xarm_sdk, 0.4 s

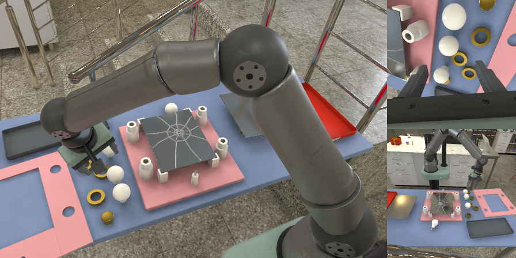R 440 389 1013, 24 -23 -94, -27 92 -29, 75. Base. Camera -72 414 1626, 62 -34 -71, -41 -91 8
arm.set_servo_cartesian([439.7, 388.9, 1012.6, -162.8, 8.9, -160.8])
arm.set_gripper_position(582)
base.move(0.0, 0.0, 0.0)

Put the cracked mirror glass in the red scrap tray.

arm.set_servo_cartesian([424.0, 295.8, 1018.0, -150.1, 11.9, -149.9])
base.move(0.0, 0.1, 0.0)
